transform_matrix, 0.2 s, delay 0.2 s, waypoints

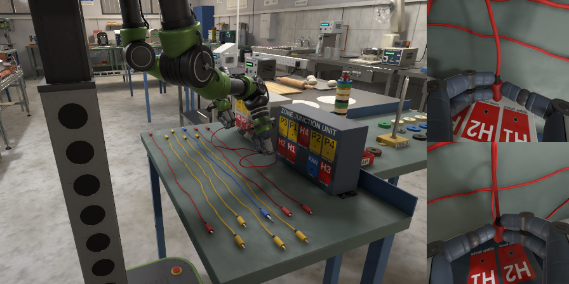R 459 -46 852, 19 12 -97, 10 98 14, 6, tips 0 -11 127, 12 11 130, -12 12 131. L 462 266 850, 20 -13 -97, -9 98 -15, 6, tips 0 11 127, 12 -12 131, -12 -12 131. Base. Camera -60 -850 1280, 35 86 -37, 92 -38 -1
right matrix: -0.976 0.103 0.193 0.459 0.129 0.984 0.123 -0.046 -0.177 0.145 -0.973 0.852; gripper: 0.006; thumb: 0.000 -0.011 0.127; index: 0.012 0.011 0.130; middle: -0.012 0.012 0.131
left matrix: -0.976 -0.094 0.195 0.462 -0.121 0.984 -0.132 0.266 -0.180 -0.152 -0.972 0.850; gripper: 0.006; thumb: 0.000 0.011 0.127; index: 0.012 -0.012 0.131; middle: -0.012 -0.012 0.131
base: 0.000 0.000 0.000

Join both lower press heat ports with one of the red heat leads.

right matrix: -0.984 -0.085 0.158 0.471 -0.061 0.986 0.153 -0.034 -0.169 0.141 -0.975 0.846; gripper: 0.000; thumb: 0.000 -0.008 0.125; index: 0.012 0.007 0.128; middle: -0.012 0.007 0.128
left matrix: -0.982 0.093 0.166 0.474 0.067 0.985 -0.157 0.259 -0.178 -0.143 -0.974 0.844; gripper: 0.000; thumb: 0.000 0.006 0.125; index: 0.012 -0.007 0.128; middle: -0.012 -0.007 0.128
